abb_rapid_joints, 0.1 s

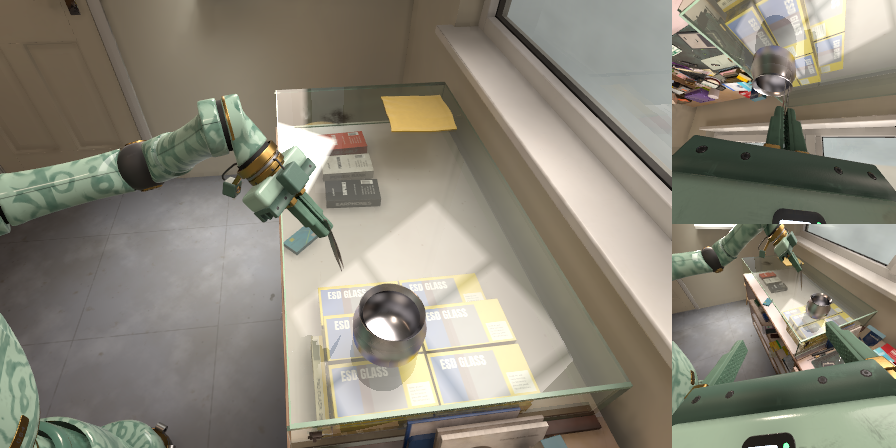R joints 18 105 18 128 -45 44 -60, 424 -204 1210, 45 80 -40, 89 -35 29, 110. L joints 92 28 -46 81 93 -102 35, 689 162 1132, 61 -32 -72, 56 82 11, 3. Torso joints 263. Camera 653 -276 1606, 9 68 -73, 99 -12 1
T_ROB_R: MoveAbsJ [17.5,104.9,18.4,128.4,-45.4,44.0,-60.4], vmax, fine, tool0;
T_ROB_R: g_MoveTo 110.0;
T_ROB_L: MoveAbsJ [91.8,28.1,-45.7,80.7,93.5,-102.4,35.1], vmax, fine, tool0;
T_ROB_L: g_MoveTo 3.4;
Set_torso [262.7];

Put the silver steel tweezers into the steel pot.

T_ROB_R: MoveAbsJ [17.6,104.8,18.4,128.3,-45.4,44.1,-60.5], vmax, fine, tool0;
T_ROB_L: MoveAbsJ [94.2,19.3,-45.8,68.2,86.4,-95.3,32.8], vmax, fine, tool0;
T_ROB_L: g_MoveTo 3.6;
